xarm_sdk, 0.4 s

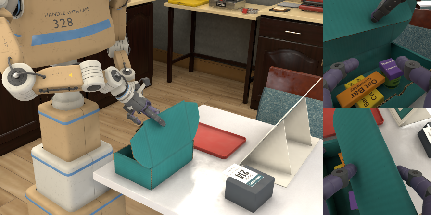R 462 15 206, 34 61 -71, 92 -37 12, 49, tips 0 -36 145, 0 30 146. L 364 74 152, 84 -53 -13, -53 -85 -1, 50, tips 0 34 146, 0 -33 147. Base. Camera 1237 -926 816, -57 71 -42, 77 63 2
right.set_servo_cartesian([462.4, 15.1, 206.3, 170.4, -43.7, 75.0])
right.set_gripper_position(332)
right.move_thumb(0.0, -35.7, 145.1)
right.move_index(0.0, 30.2, 145.7)
left.set_servo_cartesian([364.3, 73.7, 152.5, -174.1, -82.3, -38.1])
left.set_gripper_position(337)
left.move_thumb(0.0, 33.6, 145.9)
left.move_index(0.0, -33.0, 146.6)
base.move(0.0, 0.0, 0.0)

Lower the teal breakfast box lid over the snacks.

right.set_servo_cartesian([468.8, 19.1, 200.9, 163.4, -42.9, 79.4])
right.set_gripper_position(202)
right.move_thumb(0.0, -26.7, 145.2)
right.move_index(0.0, 18.5, 144.5)
left.set_servo_cartesian([389.7, 163.5, 176.8, -174.2, -73.0, -51.9])
left.set_gripper_position(336)
left.move_thumb(0.0, 33.5, 145.7)
left.move_index(0.0, -32.9, 146.7)
base.move(0.0, -0.1, 0.0)
